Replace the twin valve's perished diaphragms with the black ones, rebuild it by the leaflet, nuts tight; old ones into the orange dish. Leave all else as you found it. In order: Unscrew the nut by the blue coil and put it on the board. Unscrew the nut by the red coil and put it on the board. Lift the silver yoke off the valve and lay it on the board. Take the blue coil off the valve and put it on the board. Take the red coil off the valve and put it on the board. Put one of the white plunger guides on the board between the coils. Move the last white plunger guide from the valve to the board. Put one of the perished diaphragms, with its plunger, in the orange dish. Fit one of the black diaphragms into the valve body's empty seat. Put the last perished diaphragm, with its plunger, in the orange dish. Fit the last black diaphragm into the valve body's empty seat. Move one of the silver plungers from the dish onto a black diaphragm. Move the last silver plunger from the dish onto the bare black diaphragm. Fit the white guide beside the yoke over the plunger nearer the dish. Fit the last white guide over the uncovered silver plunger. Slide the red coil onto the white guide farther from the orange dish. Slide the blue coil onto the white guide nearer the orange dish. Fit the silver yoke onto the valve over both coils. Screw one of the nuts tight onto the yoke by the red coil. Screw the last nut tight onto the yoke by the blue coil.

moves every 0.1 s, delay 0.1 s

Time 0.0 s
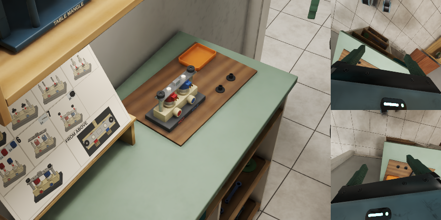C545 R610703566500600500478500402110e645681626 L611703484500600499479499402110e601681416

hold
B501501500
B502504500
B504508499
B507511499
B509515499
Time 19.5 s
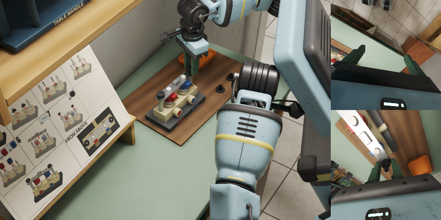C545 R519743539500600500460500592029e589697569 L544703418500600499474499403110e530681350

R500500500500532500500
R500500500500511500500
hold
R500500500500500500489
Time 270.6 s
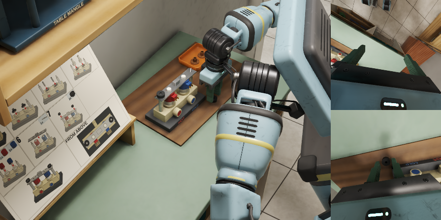C545 R538768535500600500438501422032e601713578 L544703418500600499474499403110e530681350

R500507500
R500505500
hold
hold
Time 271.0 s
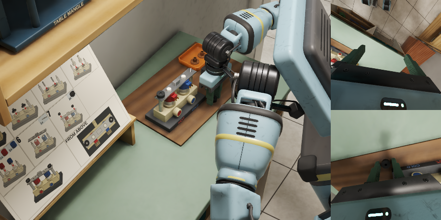C545 R538771534500600500438501422032e601714578 L544703418500600499474499403110e530681350

R500500500500500500487
hold
hold
hold
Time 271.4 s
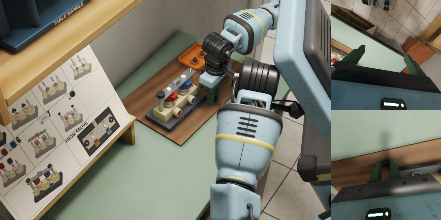C545 R538772534500600500438501422023e601714578 L544703418500600499474499403110e530681350

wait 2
R500498500
R500494500500499500500
R499487500500492500500
R499478501500485500500
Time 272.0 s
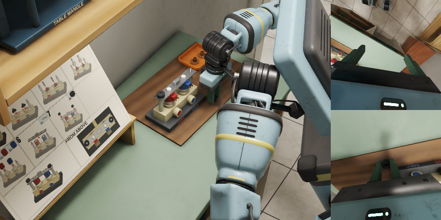C545 R538770534500600500439501420023e601714578 L544703418500600499474499403110e530681350

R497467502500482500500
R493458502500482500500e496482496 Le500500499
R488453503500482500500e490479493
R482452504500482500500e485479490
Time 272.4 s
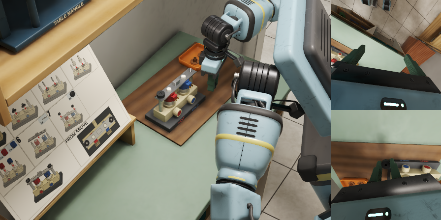C545 R536754535500600500463500407023e600709577 L544703418500600499474499403110e530681350

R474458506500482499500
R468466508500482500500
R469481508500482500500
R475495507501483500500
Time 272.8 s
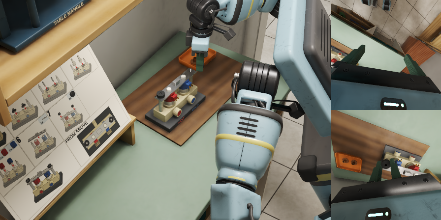C545 R525737538501600499489499401023e592702572 L544703418500600499474499403110e530681350

R485504504501489501500
R494507502500496501500
R499506501
R500504500
